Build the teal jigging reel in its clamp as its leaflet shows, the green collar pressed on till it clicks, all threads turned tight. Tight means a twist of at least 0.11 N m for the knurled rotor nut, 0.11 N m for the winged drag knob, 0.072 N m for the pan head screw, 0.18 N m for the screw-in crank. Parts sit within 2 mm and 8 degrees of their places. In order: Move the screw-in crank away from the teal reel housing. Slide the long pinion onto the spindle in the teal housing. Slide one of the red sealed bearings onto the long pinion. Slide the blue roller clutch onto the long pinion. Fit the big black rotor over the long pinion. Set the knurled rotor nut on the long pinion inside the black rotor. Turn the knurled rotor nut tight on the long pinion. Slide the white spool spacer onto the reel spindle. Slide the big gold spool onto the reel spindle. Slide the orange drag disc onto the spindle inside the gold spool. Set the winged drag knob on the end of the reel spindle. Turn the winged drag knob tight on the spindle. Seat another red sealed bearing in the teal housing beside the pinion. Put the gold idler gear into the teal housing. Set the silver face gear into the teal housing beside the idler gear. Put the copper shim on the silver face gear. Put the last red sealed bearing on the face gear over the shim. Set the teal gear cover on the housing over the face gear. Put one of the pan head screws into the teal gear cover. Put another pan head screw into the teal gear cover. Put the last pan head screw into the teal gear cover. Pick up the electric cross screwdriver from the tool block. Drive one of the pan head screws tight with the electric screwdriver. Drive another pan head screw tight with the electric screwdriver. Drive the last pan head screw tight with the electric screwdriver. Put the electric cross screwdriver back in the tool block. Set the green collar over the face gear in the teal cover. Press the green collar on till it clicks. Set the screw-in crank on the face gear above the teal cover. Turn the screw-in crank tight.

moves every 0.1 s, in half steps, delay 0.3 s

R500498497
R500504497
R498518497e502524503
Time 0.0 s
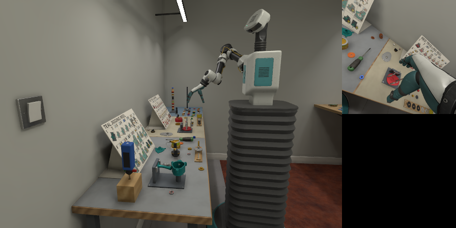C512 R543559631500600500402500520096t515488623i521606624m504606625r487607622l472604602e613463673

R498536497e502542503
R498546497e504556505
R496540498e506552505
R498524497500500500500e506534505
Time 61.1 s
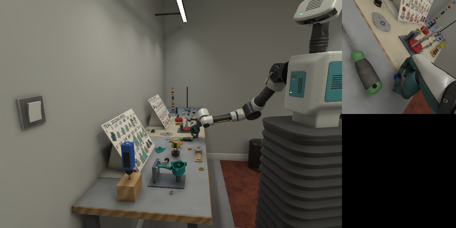C512 R538624608500600500463500593006t518531607i518561608m506544570r490540562l479539556e625566565

R500494497t500502499i501496499m500501498l500501498
R500488497i501496498r500501499l500500499
R500470493497500500500
R499448486493502500500i500496498m500500501
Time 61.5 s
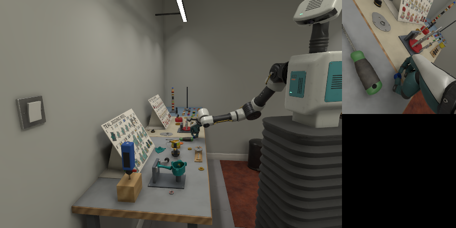C512 R538624608500600500463500593006t518531607i518561608m506544566r490541559l479540554e626566565

R500436470486506501500
R498442446474510502500
R498454428466512501500
R497464421463512501500t500503498i501495498m500500499
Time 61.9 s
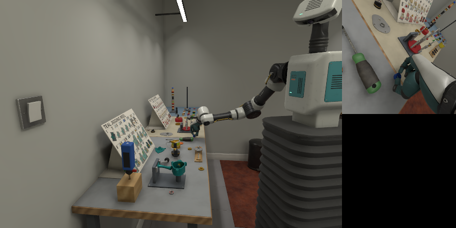C512 R537618606500600497464503593007t518531607i518561608m506544566r490542559l479540553e627561570

R496470417462512499500t500504497i501494497m500500498r500501499l500501499
R496476417462512499500m500500497r499501498
R494478416462512499500t500505497i501493497l500501498
R494480416460512498500m500501498r500501498
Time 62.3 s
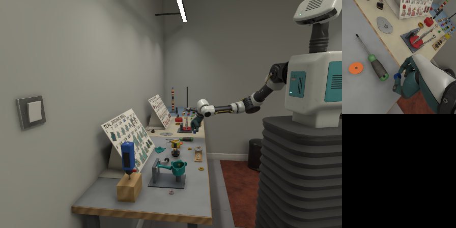C512 R537609592497597475471523593007t518531607i518561608m506544566r490542559l479540553e627555575

R490482415460512498500
R488484416462512497500
R486486413462510497500
R484488414461510495500t499502498i501495498
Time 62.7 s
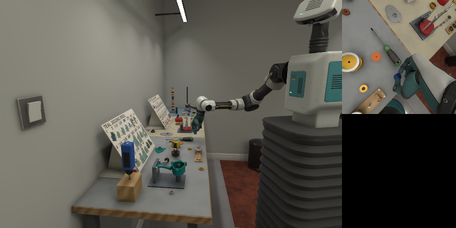C512 R536606575495587451479547586007t518531607i518561608m506545563r490543556l478542551e626554576

R480490415461510495500i501496498m500499502r500499501l501500501
R477492414462510494500m500499503r500499502l501499502
R473492412462510494500r500499502
R470492409463508491500m500500502r500499502
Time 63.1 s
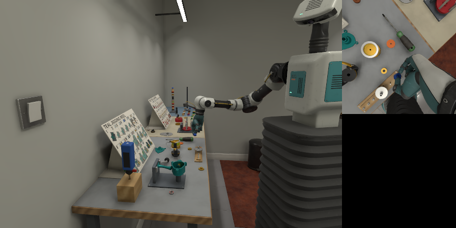C512 R533603558493572431487568572007t517531607i518561609m506545563r490543556l478542551e621558571

R468496409463508491500
R464498407463508491500
R461502407461508489500
R460504405463508488500
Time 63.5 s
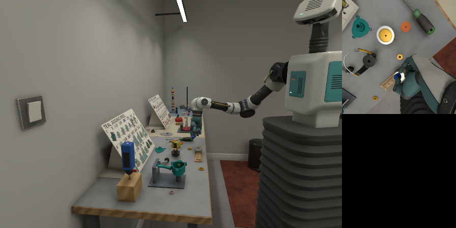C512 R527601540491552415495585553007t517531607i518561609m506544566r490542559l479541553e614565562

R458510403465506487500
R456514400465506487500
R455520399465506487500
R457528399465508487500
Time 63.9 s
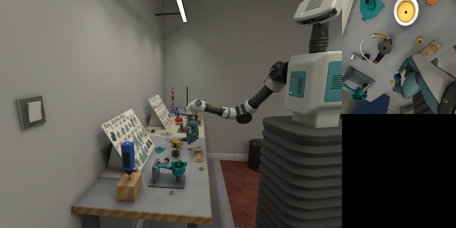C512 R519601521489530405504596529007t517531607i518561609m506544566r490541559l479541553e604570548

R467530412470506488500i501495497
R479524433478504491500t500503498i501494497m500500499r499501499
R489514460489504496500m500500498r499501498l500501499
R497506482496502498500
